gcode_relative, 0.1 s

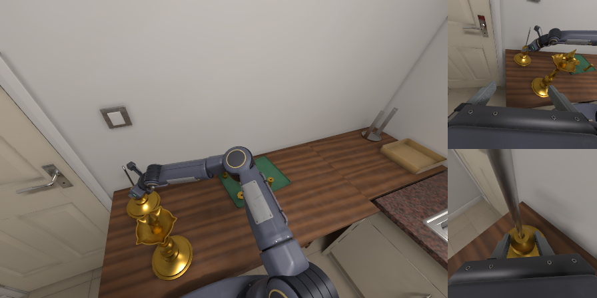R 612 194 948, 43 53 -73, 77 -63 0, 51. L 185 314 1167, 78 -21 -59, -18 -98 11, 110. Base. Head -19 41. Camera 52 -27 1598, 71 -24 -66, -32 -95 0

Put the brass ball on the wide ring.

T1 G91 G1 X0.0 Y0.0 Z0.0 A0.0 B0.0 C0.0 S65.9
